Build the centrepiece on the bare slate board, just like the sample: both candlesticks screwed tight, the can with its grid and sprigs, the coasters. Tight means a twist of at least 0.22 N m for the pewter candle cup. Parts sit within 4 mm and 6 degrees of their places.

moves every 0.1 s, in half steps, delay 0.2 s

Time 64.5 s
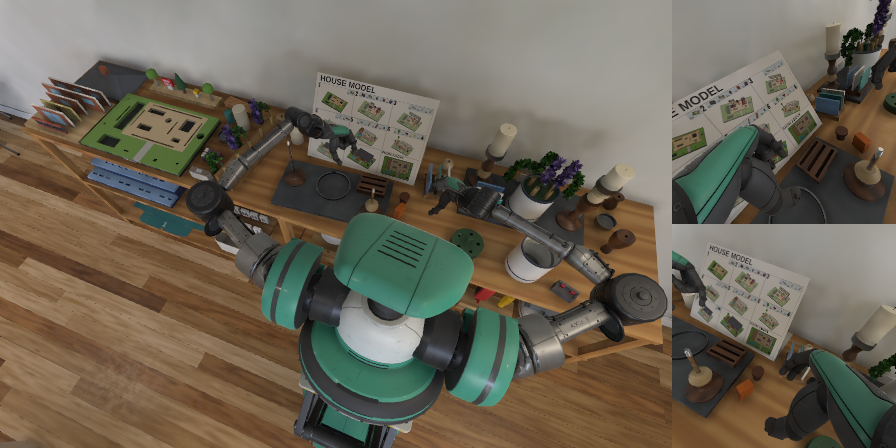C561 R576712389463592509526501597062t515508625i524585625m506585625r490540566l478539560e647668298 L509711432524593474427500432029t515484624i515423626m506456574r490459566l479461560e422679368

R591474467499526498500
R580478471497524499500
R557484479500518500500
R537490488500510500500
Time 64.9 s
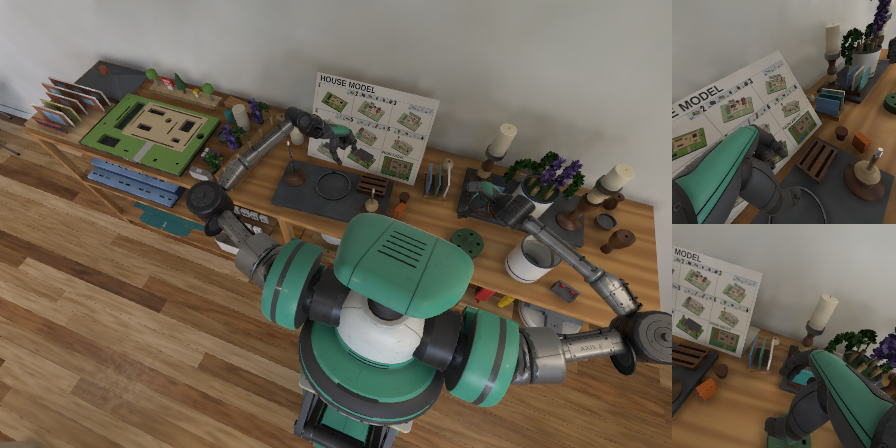C561 R596706382466593517545500589062t515508625i524585625m506585625r490540566l478539560e650670281 L509711432524593474427500432029t515484624i515423626m506456574r490459566l479461560e422679368

R518494495499504498500
hold
hold
R500500500
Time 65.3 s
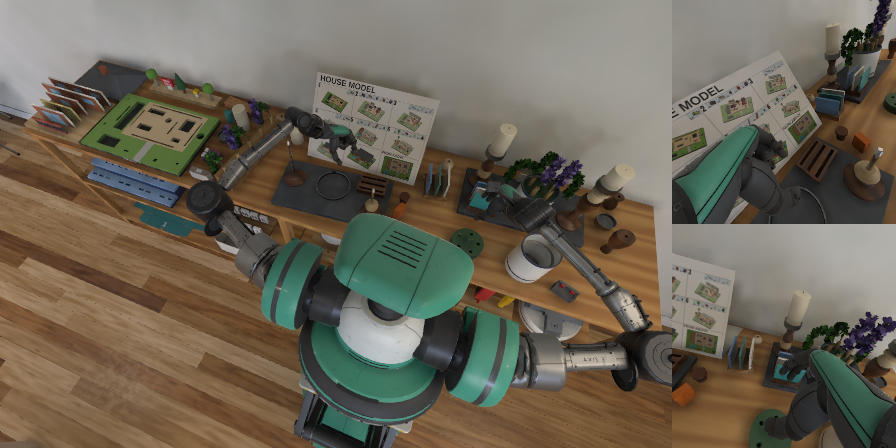C561 R605704379468593519552501585062t515508625i524585625m506585625r490540566l478539560e650672275 L509711432524593474427500432029t515484624i515423626m506456574r490459566l479461560e422679368

hold
hold
hold
R500502500
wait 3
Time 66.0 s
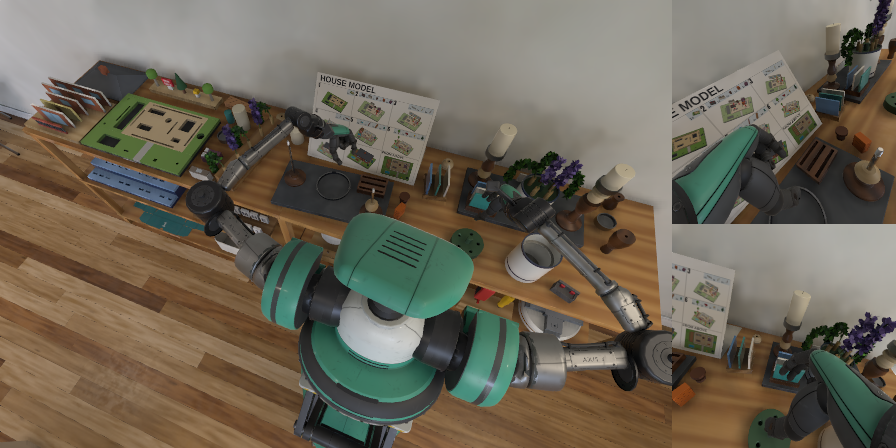C561 R605704379468593519552501585062t515508625i524585625m506585625r490540566l478539560e650671275 L509711432524593474427500432029t515484624i515423626m506456574r490459566l479461560e422679368

Lt500501501i500498500
Lt499507501i501491501m499500511
Lt500516501i504482501m498491532
Lt500523499i507476499m499463547
Lt500521498i506484499m501440538
Li505489497m502454518
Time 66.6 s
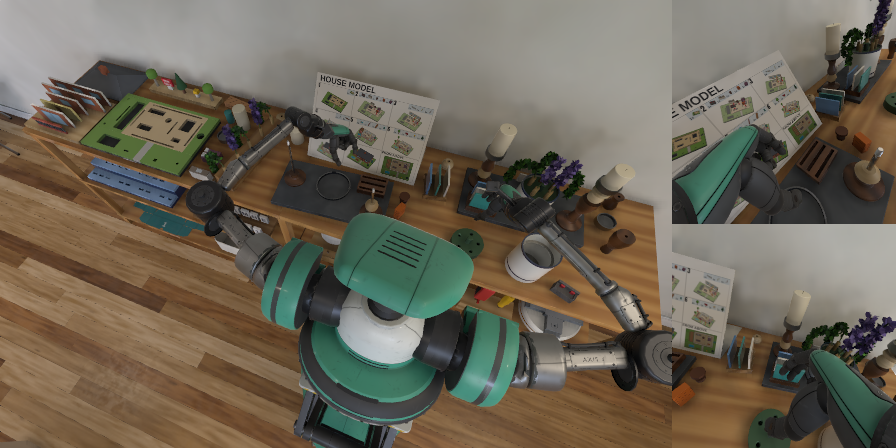C561 R605704379468593519552501585062t515508625i524585625m506585625r490540566l478539560e650671275 L509711432524593474427500432041t515491625i516414627m506456588r490459566l479461560e422679368

Lt500506499m502472502
Lm500489499
hold
B500498500
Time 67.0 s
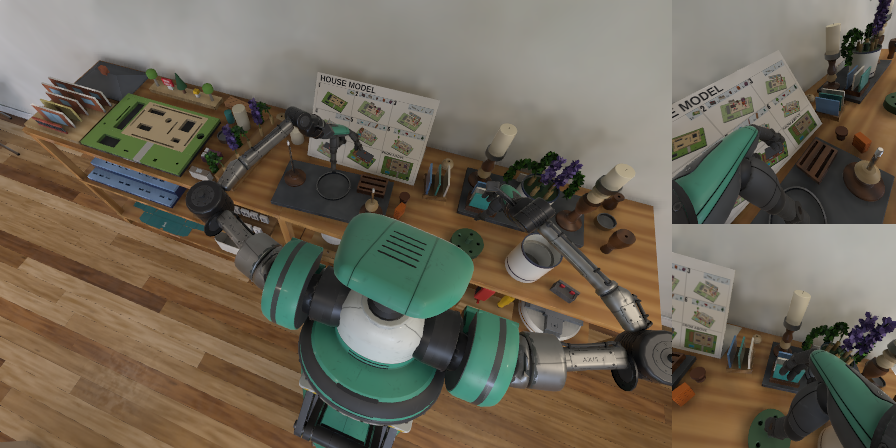C561 R605704379468593519552501585062t515508625i524585625m506585625r490540566l478539560e650671275 L509711432524593474427500432096t515512623i523395624m506400626r490459566l479461560e422679368

Lm500499500 B501492500
B501483500
B502473500
B503465501
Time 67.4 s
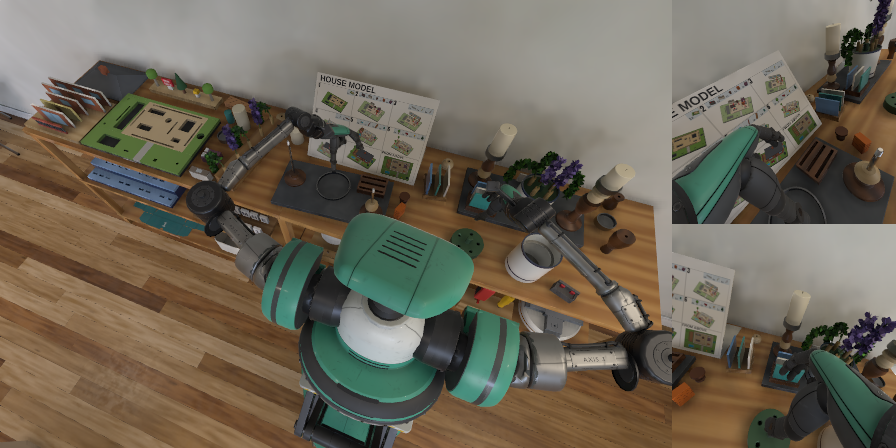C561 R605704379468593519552501585062t515508625i524585625m506585625r490540566l478539560e651671275 L510711432525593474427500432096t515512623i524394624m506394625r490459566l479461560e423679368

B504457501
B504450501
B505443501
B505438501
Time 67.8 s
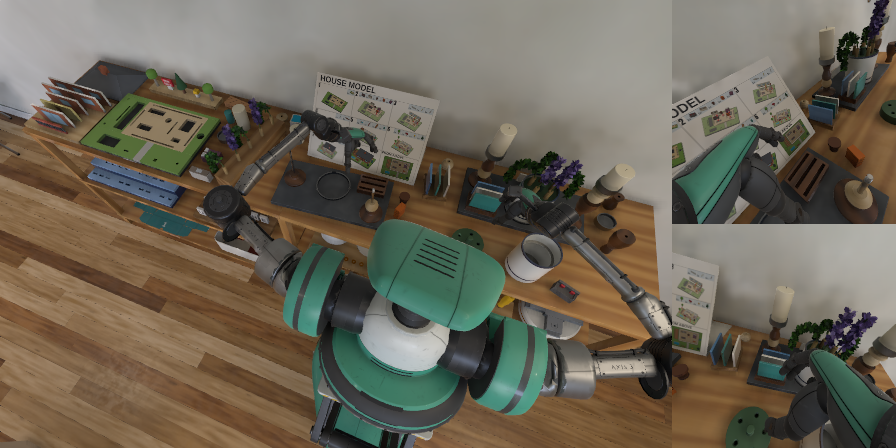C561 R618704375468593519552501585062t515508625i524585625m506585625r490540566l478539560e665671271 L523711428525593474427500431096t515512623i524394624m506394625r490459566l479461560e436679363

B505434501
B505432500
B506430501
B506429501
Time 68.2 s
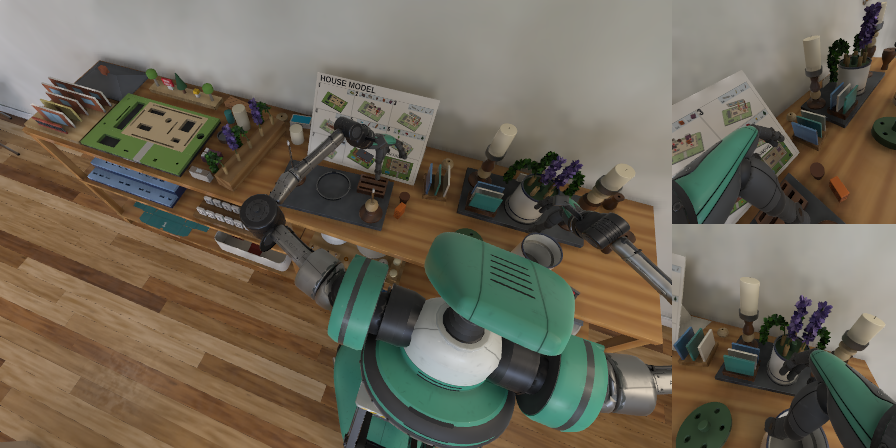C561 R643704368468593519552501585062t515508625i524585625m506585625r490540566l478539560e689671264 L547711420524593474427500431096t515512623i524394624m506394625r490459566l479461560e460679356

B506429501
B506432501
B505435501
B505440501
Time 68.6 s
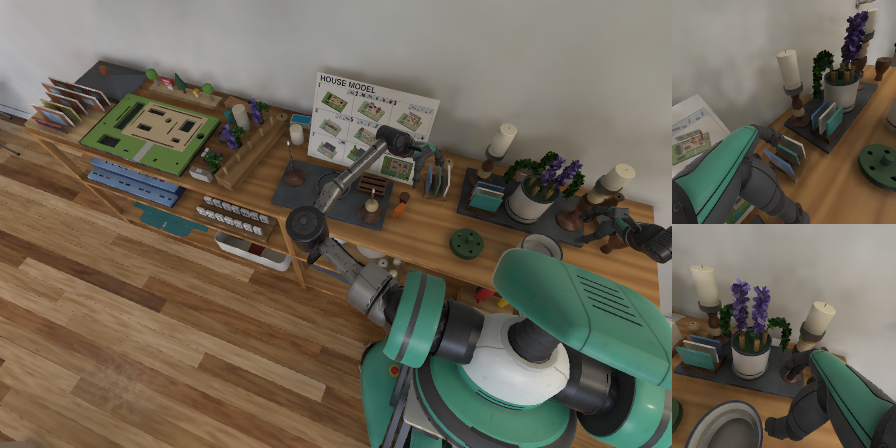C561 R671704359468593519552501585062t515508625i524585625m506585625r490540566l478539560e717671256 L575711412524593474428500431096t515512623i524394624m506394625r490459566l479461560e488679347

B504445500
B504451501
B503458501
B503467501
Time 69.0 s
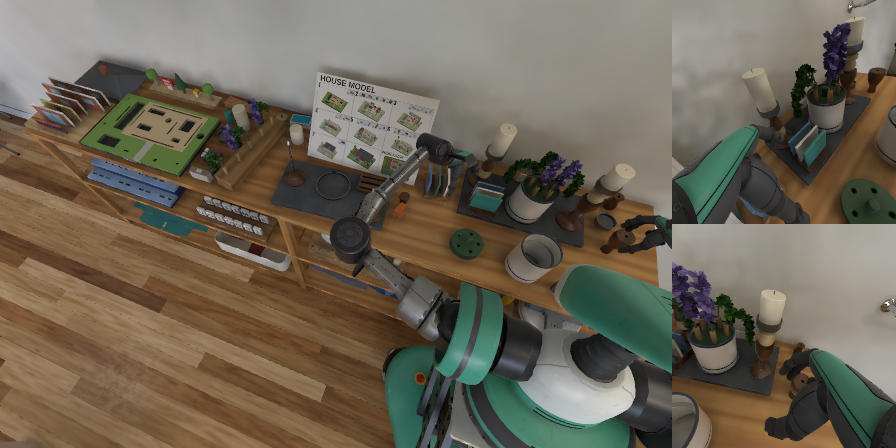C561 R696704352468593519552501586062t515508625i524585625m506585625r490540566l478539560e742671249 L600711404524594474428500431096t515512623i524394624m506394625r490459566l479461560e512679340

B502476500
B502485500
B501493500
hold
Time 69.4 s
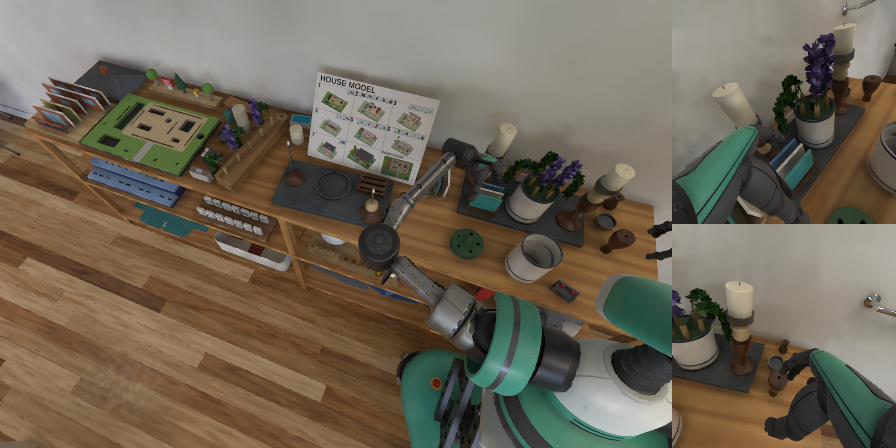C561 R710704348467593519552501586062t515508625i524585625m506585625r490540566l478539560e756672245 L614711400524594474428500431096t515512623i524394624m506394625r490459566l479461560e526679336

hold
hold
hold
hold
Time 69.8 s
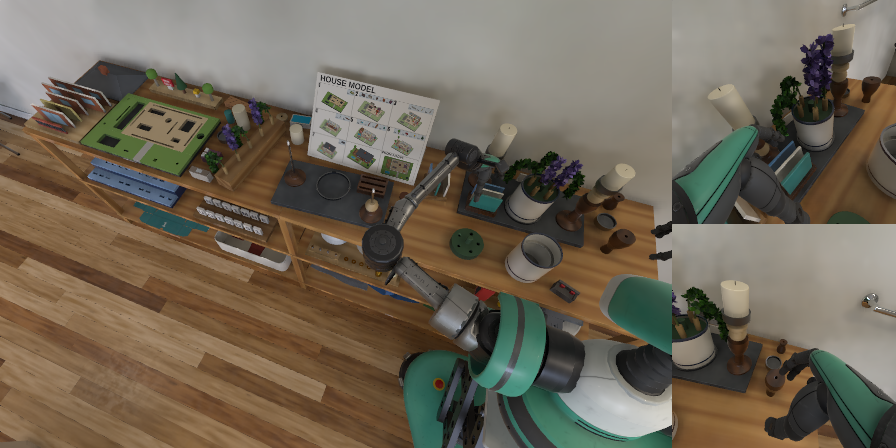C561 R711704348468593519552501586062t515508625i524585625m506585625r490540566l478539560e758672245 L615711400525593474428500431096t515512623i524394624m506394625r490459566l479461560e528679335

hold
hold
hold
hold
hold
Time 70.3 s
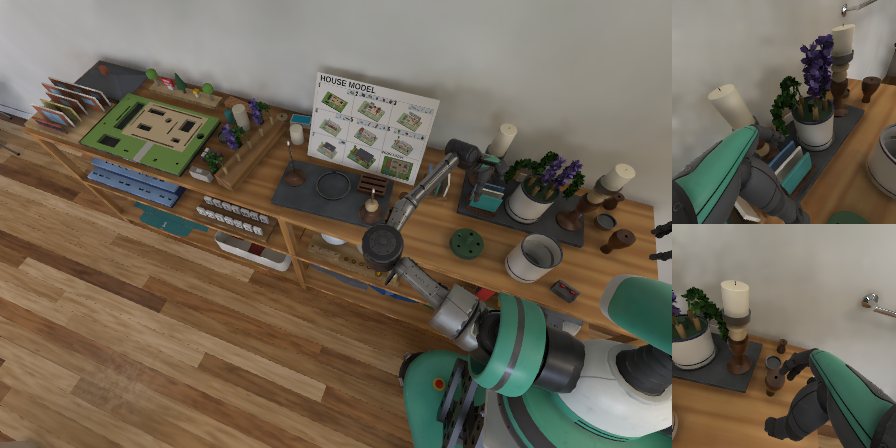C561 R711704348468593519552501586062t515508625i524585625m506585625r490540566l478539560e758671245 L615711400525593474428500431096t515512623i524394624m506394625r490459566l479461560e528679335

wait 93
R505504509500504500500
R511510524500510500500
R520520544500518500500
R528530562500524500500
R536538576500530500500
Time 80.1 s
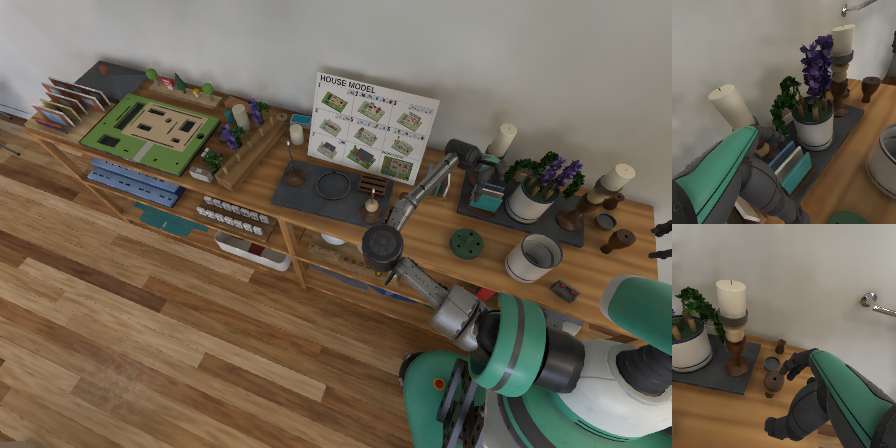C561 R712705350468593520554501584062t515508625i524585625m506585625r490540566l478539560e758671247 L615711400525593474428500431096t515512623i524394624m506394625r490459566l479461560e528679335

R541540585500534500500e488492573
R543542588501536497500
R544540590501536497500
R542542591502536499500
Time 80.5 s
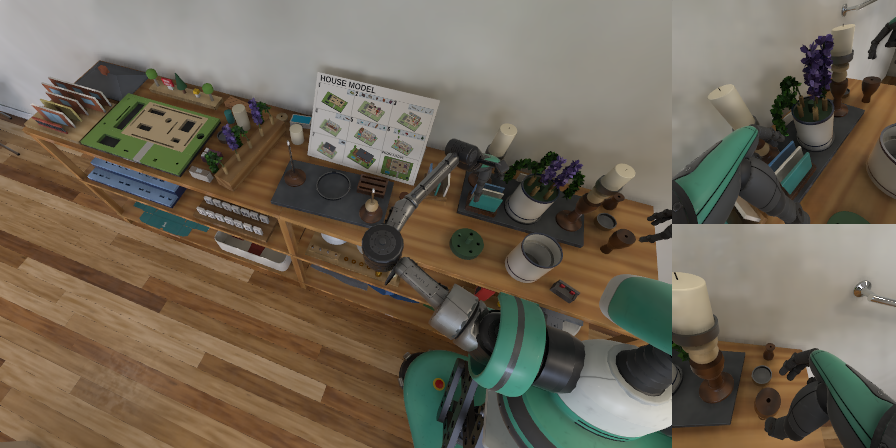C561 R719713365473593525570502572062t515508625i524585625m506585625r490540566l478539560e756670260 L615711400525593474428500431096t515512623i524394624m506394625r490459566l479461560e528679335

R544542590502536499500e464506587
R540544588501536497500e457508586
R538544584501534497500e451514585
R529546571500528500500e453520572
